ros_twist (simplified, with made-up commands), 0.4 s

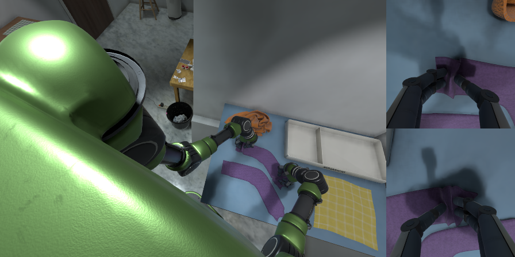R 549 -164 19, -1 -2 -100, -53 -85 2, 13, tips 0 -17 146, 12 13 147, -12 13 147. L 555 97 19, 0 1 -100, 44 -90 -1, 13, tips 0 15 146, 12 -15 147, -12 -15 147. Base. Head 44 62. Camera 79 45 942, 34 33 -88, 70 -72 0

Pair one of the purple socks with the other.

right_twist: {linear: {x: 0.005, y: 0.009, z: 0.000}, angular: {x: 0.00, y: 0.00, z: 0.00}}
right_gripper: {position: 0.000}
right_thumb: {thumb_x: 0.000, thumb_y: 0.016, thumb_z: -0.002}
right_index: {index_x: 0.000, index_y: -0.016, index_z: -0.002}
right_middle: {middle_x: 0.000, middle_y: -0.016, middle_z: -0.002}
left_twist: {linear: {x: 0.004, y: -0.009, z: 0.000}, angular: {x: 0.00, y: 0.00, z: 0.00}}
left_gripper: {position: 0.000}
left_thumb: {thumb_x: 0.000, thumb_y: -0.015, thumb_z: 0.000}
left_index: {index_x: 0.000, index_y: 0.014, index_z: 0.000}
left_middle: {middle_x: 0.000, middle_y: 0.014, middle_z: 0.000}
cmd_vel: {linear: {x: 0.000, y: 0.000}, angular: {z: 0.000}}
head: {pan: 0.00, tilt: 0.00}
